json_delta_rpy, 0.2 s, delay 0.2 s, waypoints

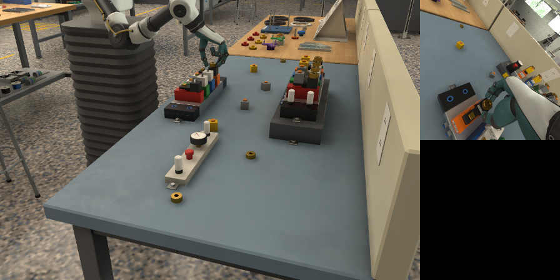R 597 -332 113, 0 -1 -100, 87 50 -1, 29, tips 15 24 124, 24 69 125, 7 68 126, -10 40 65, -21 39 60. Base. Camera 1006 -1583 479, -28 84 -46, 95 32 -1

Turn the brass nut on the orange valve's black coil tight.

{"arm": {"position": {"x": 0.9, "y": 0.5, "z": 1.0}, "rotation": {"roll": 0.6, "pitch": -0.1, "yaw": 30.1}, "thumb": {"thumb_x": 0.1, "thumb_y": -0.1, "thumb_z": 0.0}, "index": {"index_x": 0.0, "index_y": -0.6, "index_z": 0.0}, "ring": {"ring_x": 0.0, "ring_y": 0.2, "ring_z": 0.2}, "little": {"little_x": -0.6, "little_y": 1.0, "little_z": -1.4}}, "base": {"forward": -0.2, "left": -0.1, "turn_left": 0.0}}
